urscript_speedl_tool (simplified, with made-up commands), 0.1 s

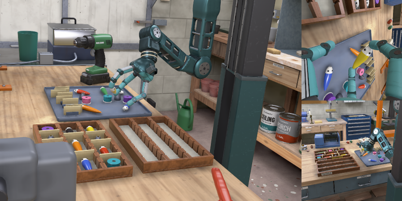R -75 399 1316, -63 70 -34, -77 -48 42, 83, tips 0 -49 152, 44 25 152, -44 25 153. Base. Camera 490, 2 30 95, 100 -8 0

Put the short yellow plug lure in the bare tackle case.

speedl(in_tool([0.037, -0.041, -0.018, -0.11, 0.42, -1.38]), a=5)
rq_move(137)
set_thumb([0.000, 0.000, 0.000])
set_index([0.000, 0.000, 0.000])
set_middle([0.000, 0.000, 0.000])
set_base([0.000, 0.000, 0.00])
